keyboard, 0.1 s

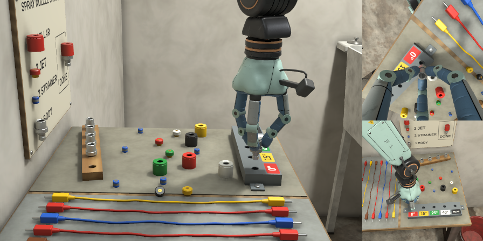R 137 297 753, 0 100 0, -99 0 -16, 12, tips 0 -15 146, 12 7 146, -12 7 146. Camera 373, 1 33 94, 100 -2 0

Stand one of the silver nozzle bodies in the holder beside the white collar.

> f5 w1 i1 x12
